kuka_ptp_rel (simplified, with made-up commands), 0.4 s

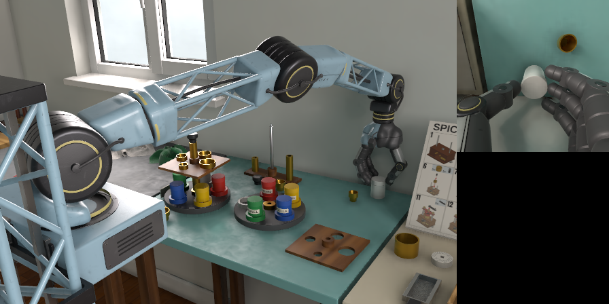R joints 21 77 22 37 -23 69 -97, 967 -227 69, 0 0 -100, 0 100 0, 41, tips 0 -31 176, 30 26 177, 0 33 179, -30 27 178. Torso joints 568. Camera -401 -733 713, 73 58 -36, 61 -79 -5

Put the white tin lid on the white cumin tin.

PTP_REL {A1 0.05, A2 -0.80, A3 0.03, A4 0.41, A5 0.11, A6 0.40, A7 0.06}
GRIP(48.1)
SET_thumb({thumb_x 0.0, thumb_y -5.4, thumb_z -0.3})
SET_index({index_x 0.0, index_y 6.6, index_z 0.1})
SET_middle({middle_x 0.0, middle_y 5.1, middle_z -0.3})
SET_ring({ring_x 0.0, ring_y 6.3, ring_z 0.9})
